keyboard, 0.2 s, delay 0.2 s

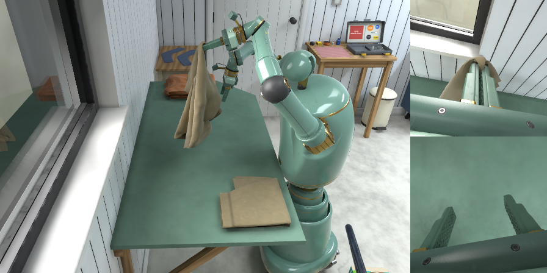R 95 797 1594, -26 97 -1, -3 0 100, 72. L 3 432 1280, -94 34 -2, -3 0 100, 3. Base. Camera 1039, 0 55 83, 100 0 0

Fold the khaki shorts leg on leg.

L> z2
